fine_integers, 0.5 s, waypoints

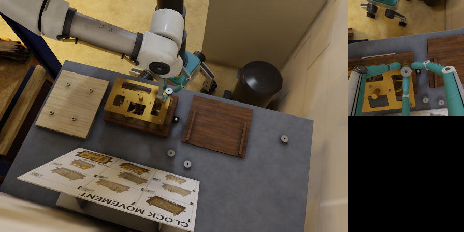R 308 -402 87, 0 0 -100, 96 -26 0, 29, tips 0 -21 199, 18 10 199, -18 10 199. Base. Camera 573 -717 872, -23 30 -93, 79 61 0
30767,-40195,8702,24954,19035,54,2865,0,-2092,19927,1793,993,19897,-1811,1017,19939,0,0,0

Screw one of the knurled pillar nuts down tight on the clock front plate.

30815,-40160,8779,19267,24810,65,1843,0,-1579,19988,1164,675,20003,-1482,856,19941,5,6,0
